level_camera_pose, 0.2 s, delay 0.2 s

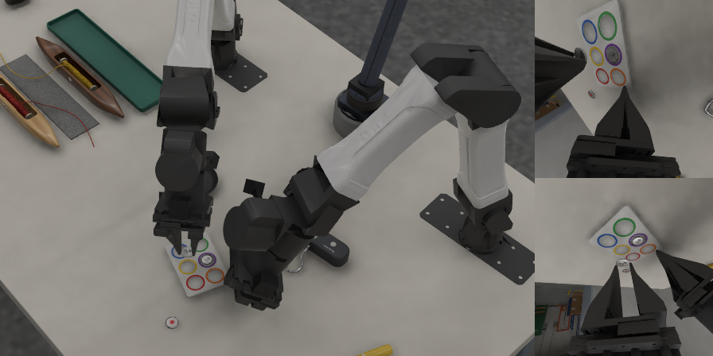R -98 1097 793, -4 87 -49, 100 0 -10, 19. L -35 1128 759, -50 86 -11, 86 50 0, 0. Camera 1145, 2 76 65, 100 -2 0
R476774448496587451600500490019 L491782440450586489586550500000

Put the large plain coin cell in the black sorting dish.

R476771466490588453597500478017
